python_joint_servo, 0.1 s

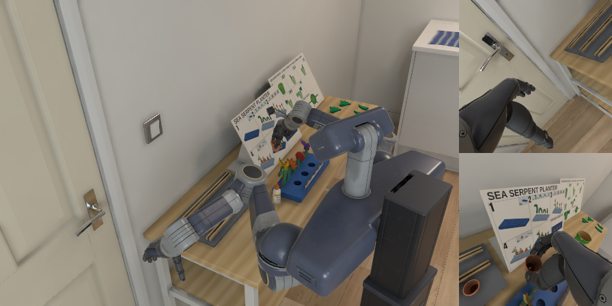R joints 59 86 -72 87 56 -80 77, 602 -357 964, 23 24 -94, 69 -72 -1, 33, tips 15 22 124, 24 69 125, 6 70 124, -10 42 56, -22 42 51. L joints -26 98 76 121 -67 -101 -91, 398 339 951, 0 0 -100, -100 0 0, 96, tips 15 12 123, 21 -106 124, 4 -106 125, -13 -107 122, -28 -104 102. Torso joints 468. Base. Camera -373 765 1891, 63 -55 -55, -69 -72 -5
right.servo_j([1.036, 1.507, -1.250, 1.517, 0.971, -1.397, 1.338])
right.gripper.move(0.033)
right.move_thumb(0.015, 0.022, 0.124)
right.move_index(0.024, 0.069, 0.125)
right.move_middle(0.006, 0.070, 0.124)
right.move_ring(-0.010, 0.042, 0.056)
right.move_little(-0.022, 0.042, 0.051)
left.servo_j([-0.453, 1.706, 1.327, 2.120, -1.161, -1.754, -1.593])
left.gripper.move(0.096)
left.move_thumb(0.015, 0.012, 0.123)
left.move_index(0.021, -0.106, 0.124)
left.move_middle(0.004, -0.106, 0.125)
left.move_ring(-0.013, -0.107, 0.122)
left.move_little(-0.028, -0.104, 0.102)
torso.move(0.468)
base.move(0.000, 0.000, 0.000)

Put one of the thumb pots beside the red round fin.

right.servo_j([1.115, 1.513, -1.249, 1.523, 0.945, -1.436, 1.395])
right.gripper.move(0.018)
right.move_thumb(0.017, 0.037, 0.121)
right.move_index(0.023, 0.060, 0.124)
right.move_middle(0.006, 0.065, 0.123)
right.move_ring(-0.011, 0.042, 0.057)
left.servo_j([-0.453, 1.709, 1.322, 2.118, -1.166, -1.756, -1.591])
torso.move(0.465)
